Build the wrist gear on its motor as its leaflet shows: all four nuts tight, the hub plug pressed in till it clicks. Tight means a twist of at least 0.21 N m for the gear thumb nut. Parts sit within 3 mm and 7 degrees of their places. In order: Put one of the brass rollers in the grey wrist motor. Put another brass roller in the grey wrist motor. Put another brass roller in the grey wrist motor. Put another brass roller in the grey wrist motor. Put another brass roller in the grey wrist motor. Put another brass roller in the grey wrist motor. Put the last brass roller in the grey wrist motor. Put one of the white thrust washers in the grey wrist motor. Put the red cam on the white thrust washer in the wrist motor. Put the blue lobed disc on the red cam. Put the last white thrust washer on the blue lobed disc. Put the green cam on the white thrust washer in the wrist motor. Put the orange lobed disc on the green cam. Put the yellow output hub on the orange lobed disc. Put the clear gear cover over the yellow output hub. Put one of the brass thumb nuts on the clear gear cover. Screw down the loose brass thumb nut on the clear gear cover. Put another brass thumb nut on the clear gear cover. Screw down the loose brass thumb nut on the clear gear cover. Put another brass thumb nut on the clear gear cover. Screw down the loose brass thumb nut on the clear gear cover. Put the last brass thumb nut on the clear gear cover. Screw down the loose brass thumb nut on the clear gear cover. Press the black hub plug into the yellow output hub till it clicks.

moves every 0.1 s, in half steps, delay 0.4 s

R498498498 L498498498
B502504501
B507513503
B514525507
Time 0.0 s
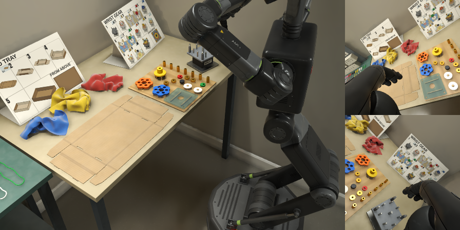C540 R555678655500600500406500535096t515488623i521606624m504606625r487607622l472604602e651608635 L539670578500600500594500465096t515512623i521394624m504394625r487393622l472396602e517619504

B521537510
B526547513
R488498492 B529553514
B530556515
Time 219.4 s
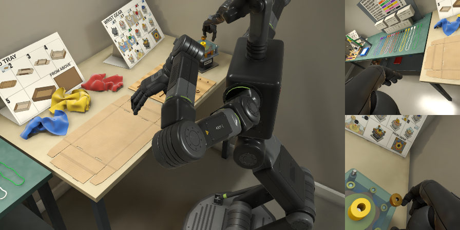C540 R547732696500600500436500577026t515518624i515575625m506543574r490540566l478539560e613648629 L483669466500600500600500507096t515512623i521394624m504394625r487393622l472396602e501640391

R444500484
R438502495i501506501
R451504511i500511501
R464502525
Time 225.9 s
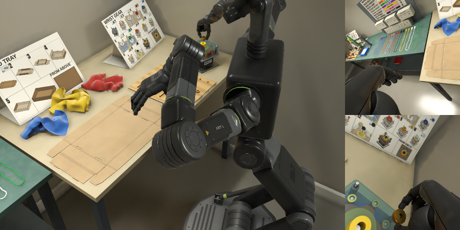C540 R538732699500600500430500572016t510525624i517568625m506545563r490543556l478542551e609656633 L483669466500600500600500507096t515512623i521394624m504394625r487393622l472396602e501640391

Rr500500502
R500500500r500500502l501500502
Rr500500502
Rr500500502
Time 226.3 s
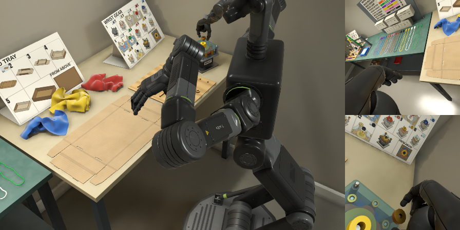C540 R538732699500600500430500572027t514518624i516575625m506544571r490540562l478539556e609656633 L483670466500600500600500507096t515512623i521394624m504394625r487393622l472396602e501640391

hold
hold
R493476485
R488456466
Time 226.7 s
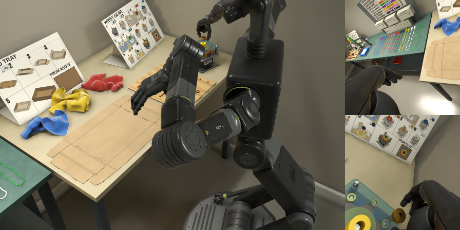C540 R538732699500600500430500572026t514518624i515575625m506544574r490540565l479539559e609656633 L483669466500600500600500507096t515512623i521394624m504394625r487393622l472396602e501640391

R480456433500502500500
R472474401500504498500
R464494380500506498500e519466480
R463510377e510488490
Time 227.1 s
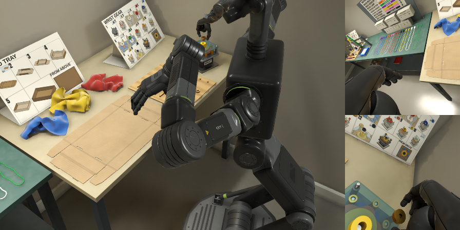C540 R537728696500600500431500572026t514518624i515575625m506544574r490540566l479539560e611653632 L483669466500600500600500507096t515512623i521394624m504394625r487393622l472396602e501640391

R461524375498504500500
R464532380498506500500
R464544380
R465552386500504500500
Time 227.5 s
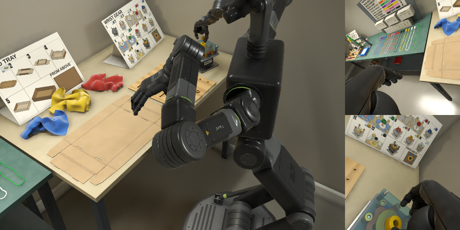C540 R532725677501600501433500574026t514518624i515575625m506544574r490540566l479539560e614647629 L483670465500600500600500507096t515512623i521394624m504394625r487393622l472396602e501640391

R467564398500504500500
R472574414500504500500
R479578441
R488570466500502500500
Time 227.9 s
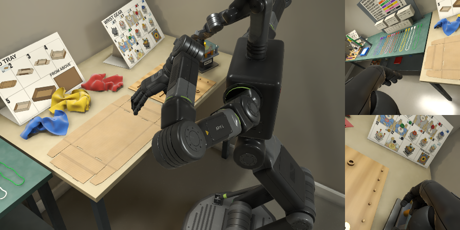C540 R526733653501600500435500576026t514518624i515575625m506544574r490540566l479539560e613649630 L483669466500600500600500507096t515512623i521394624m504394625r487393622l472396602e501639391

R495546485
hold
hold
hold
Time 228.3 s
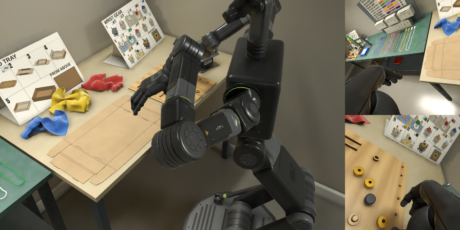C540 R521749637500600500437500577026t514518624i515575625m506544574r490540566l479539560e603662637 L483670466500600500600500507096t515512623i521394624m504394625r487393622l472396602e501639391

R498498498
R498502498
R498520498
R498538500
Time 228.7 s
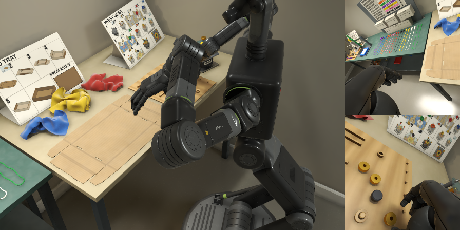C540 R521752636500600500437500577026t514518624i515575625m506544574r490540566l479539560e602664637 L483669466500600500600500507096t515512623i521394624m504394625r487393622l472396602e501639391

R496542501498500500500
R496536499
R498520498
hold
hold
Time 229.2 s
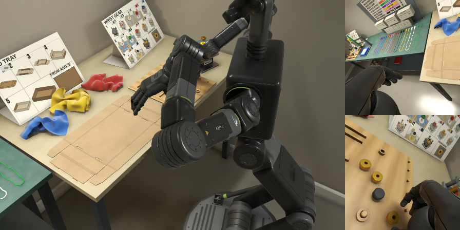C540 R521757636500600500437500577026t514518624i515575625m506544574r490540566l479539560e600667638 L483670466500600500600500507096t515512623i521394624m504394625r487393622l472396602e501639391

Rt501502500i500498500
Rt501504500i500495500
hold
Rt500504500i499495500
Ri500495500
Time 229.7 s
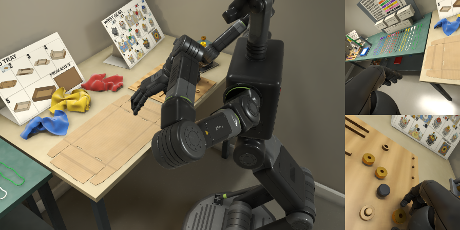C540 R520760636500600500437500577026t514518624i515575625m506544574r490540566l479539560e599668638 L483670466500600500600500507096t515512623i521394624m504394625r487393622l472396602e501639391

Rt500503500i500495500
Rt500503500i500495500
Rt500503500i500495500
Rt500503500i500495500
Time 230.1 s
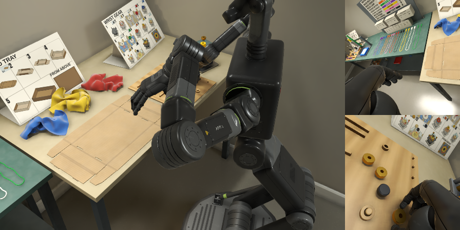C540 R520760636500600500437500577020t515522624i515571625m506544574r490540566l479539560e599668638 L483670466500600500600500507096t515512623i521394624m504394625r487393622l472396602e501639391

Rt500501500i500497499
Rt500506499i501492498m500500499r500501499l500500499
Rt501512497i502488496m500500497r500500497l500500497
Rt501514497i502486496
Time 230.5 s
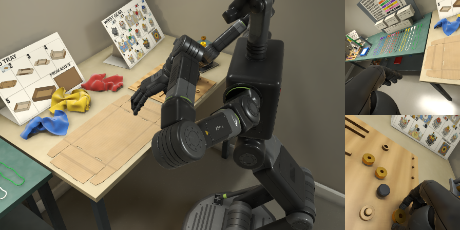C540 R520760636500600500437500577015t515525624i515566626m506544574r490540566l479539560e599668638 L483670466500600500600500507096t515512623i521394624m504394625r487393622l472396602e501639391

Rt501515497i502486496m500500497r500500497
Rm500500497r500500497l501501497
Rt501514496m500500497
Rm500500497r500500497
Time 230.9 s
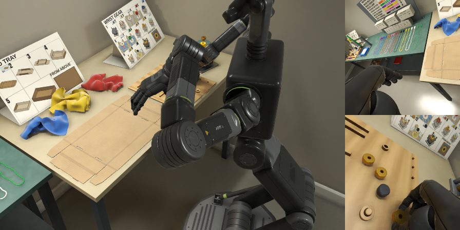C540 R520760636500600500437500577013t515525624i515564625m506544573r490540565l479539559e599668638 L483670466500600500600500507096t515512623i521394624m504394625r487393622l472396602e501639391

R498500500m500500497r500500497l500500498
R498488500
R498468502m500500497r500501498l500500498
R497442509
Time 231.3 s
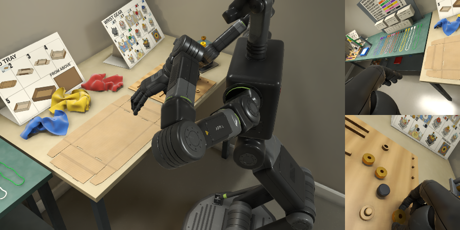C540 R521760636500600500437500577012t515526624i515563625m507544569r490540561l479540555e599668638 L483670466500600500600500507096t515512623i521394624m504394625r487393622l472396602e501639391

R497420519
R497406539m500501498r499501499l500501499
R497402560
R494408580
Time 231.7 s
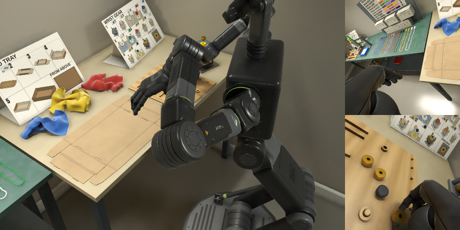C540 R520758636500600500437500578012t515527624i515563625m507544566r490540558l479540553e600667638 L483670466500600500600500507096t515512623i521394624m504394625r487393622l472396602e501639391

R493420595r500501499l500501499e524478486
R491436605e511494494
R490450612e498506502
R491466607e489512508
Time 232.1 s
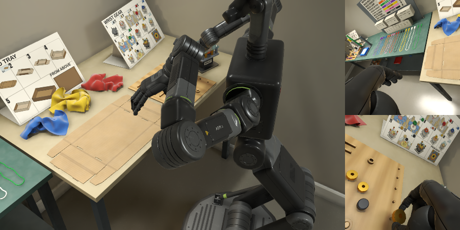C540 R520738646500600500437500577013t515527624i515563625m507545563r490541557l478541552e608656634 L483670466500600500600500507096t515512623i521394624m504394625r487393622l472396602e501639391

R493484597
R494500578
R497516551
R497518527
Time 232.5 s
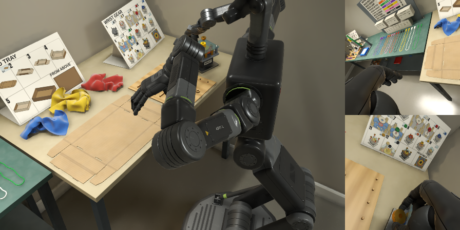C540 R519726667500600499437501577013t515527624i515563625m507545563r490542556l478542551e608656634 L483669466500600500600500507096t515512623i521394624m504394625r487393622l472396602e501639391

hold
R498500500
hold
hold
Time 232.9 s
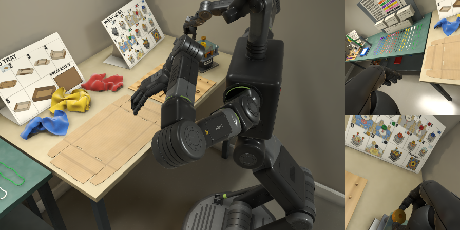C540 R518727681500600499437501577013t515527624i515563625m507545563r490542556l478542551e605659635 L483670466500600500600500507096t515512623i521394624m504394625r487393622l472396602e501639391

hold
R498502500498498500500
R498504500496498503500
R498508500
R498508498
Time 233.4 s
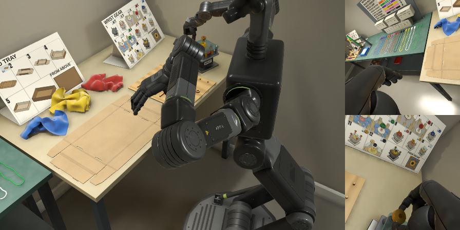C540 R518728683500600500437500577013t515527624i515563625m507545563r490542556l478542551e604660636 L483670466500600500600500507096t515512623i521394624m504394625r487393622l472396602e501639391

R498508498
R498508498
R498506498
hold
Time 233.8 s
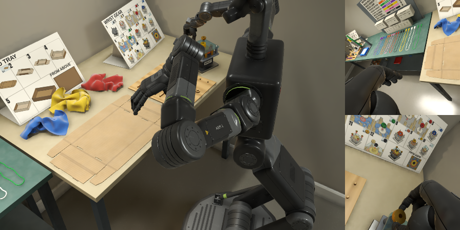C540 R518729683499600498436501577013t515527624i515563625m507545563r490542556l478542551e604660636 L483669466500600500600500507096t515512623i521394624m504394625r487393622l472396602e501639391

hold
R500500498502500498500t500511498i502489497r500501500
R499498496504502497500t500504499i501496499
R490498492504502497500t500499500i500501500r500499500
R483498483r500499500
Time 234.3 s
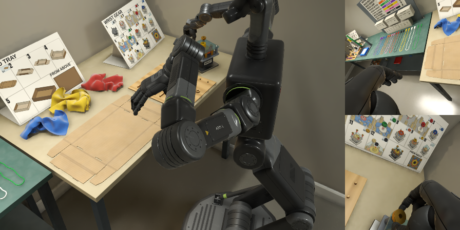C540 R518731683499600498436500577013t516526624i515563625m507545563r490542556l478542551e604661636 L483669466500600500600500507096t515512623i521394624m504394625r487393622l472396602e501639391

R477498474t501498500i500501500
R482496469t501497500i500502500
R496496466t500494500i500508500m500500502r500499502l500499501
R513496473t499493500i499510500m500499505r500497503l501497503
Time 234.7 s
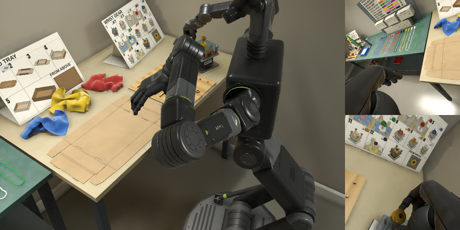C540 R517731682500600500437500577014t515526624i515564626m507545563r490543556l478542551e604661636 L483670466500600500600500507096t515512623i521394624m504394625r487393622l472396602e501639391

R520498496t499495501i500508500m500500506r500499506l500499504
R518498519t500498501m500500506l500499503
R525498528m499500506r500500504l500501504
R537498524t500501500r500500502l501499504
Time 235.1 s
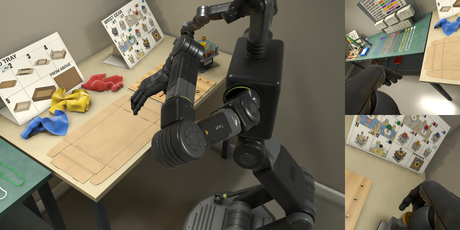C540 R514731677500600500437500577019t516522624i515567626m507545563r490541557l478542551e603661636 L483670466500600500600500507096t515512623i521394624m504394625r487393622l472396602e501639391

R549498513m500499503r500500502l501499504
R549500499i499495499m500499502r500500502
R536498483i500494499r500500502
R515498473
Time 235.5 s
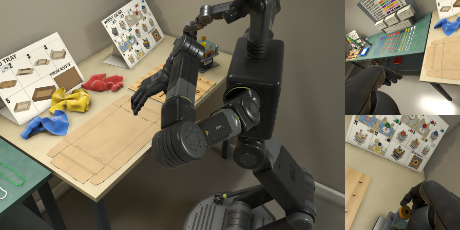C540 R519730679500600500436500577029t515518625i516579626m506544572r490540563l478540556e607657635 L482670466500600500600500507096t515512623i521394624m504394625r487393622l472396602e501639391

R490498467i500499500
R470498469i500501501
R455498476
R444500482i501504501
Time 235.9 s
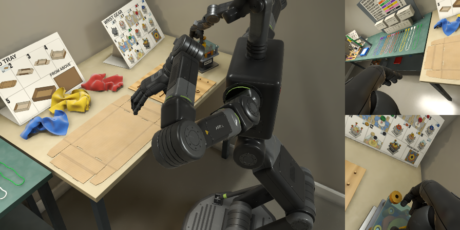C540 R528730679500600500437500577025t515519625i515575625m506543574r490540565l479539559e611652632 L483669466500600500600500507096t515512623i521394624m504394625r487393622l472396602e501639391

R445500498i501509501
R458502514i500510501
R482500526i500504500
R503498530i499500500
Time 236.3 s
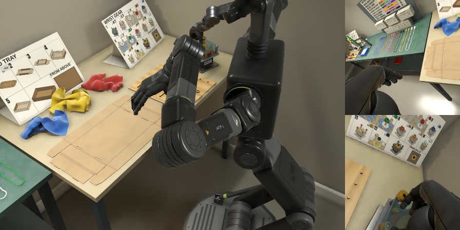C540 R524730673500600500437500578022t515519625i515568625m506543574r490540565l479539559e608655633 L483669466500600500600500507096t515512623i521394624m504394625r487393622l472396602e501639391

R528496530i500498500
R541496523i500498500
R547498512
R544500496i500495499
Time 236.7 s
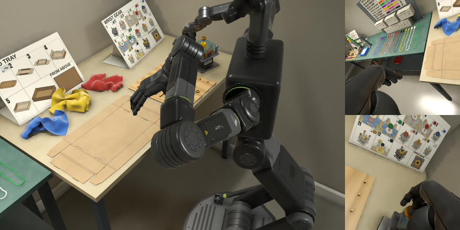C540 R517731676500600500437500577027t515519625i516577626m506543574r490540565l479539559e605659636 L482670466500600500600500507096t515512623i521394624m504394625r487393622l472396602e501639391

R531498482i500495499
R515498473e518490489
R492498467i499500500
R472500468
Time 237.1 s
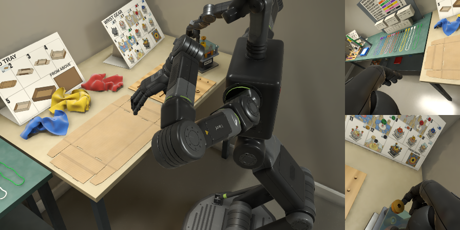C540 R525731681500600500437500577027t515519625i515578626m506543574r490540565l479539559e609654633 L483669466500600500600500507096t515512623i521394624m504394625r487393622l472396602e501639391

R455498476
R444500482i501503501
R444502496
R458502514i501510502
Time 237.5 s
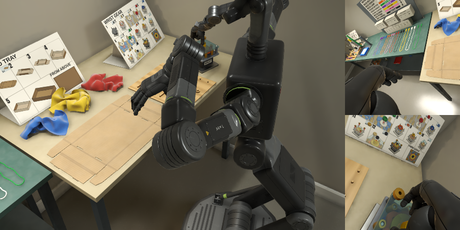C540 R528731676500600500437500577025t515518625i515574625m506543574r490540565l479539559e611653631 L483670466500600500600500507096t515512623i521394624m504394625r487393622l472396602e501640391

R480500526i500505500
R503498530i500500499
R526498530
R541498523
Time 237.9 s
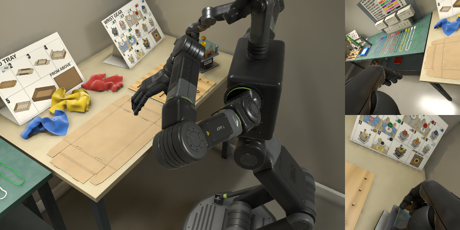C540 R519730673500600500437500577024t515519625i515573625m506543574r490540565l479539559e607657634 L483670465500600500600500507096t515512623i521394624m504394625r487393622l472396602e501640391

R547498512
R546498498i499495500
R533498482i500494500
R515498473
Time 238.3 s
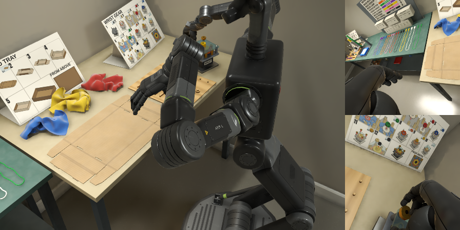C540 R518731679500600500436500577027t515519625i516577625m506543574r490540565l479539559e605659635 L483669466500600500600500507096t515512623i521394624m504394625r487393622l472396602e501640391

R492498469i500499500
R472498468i500501500
R455498476
R444498482
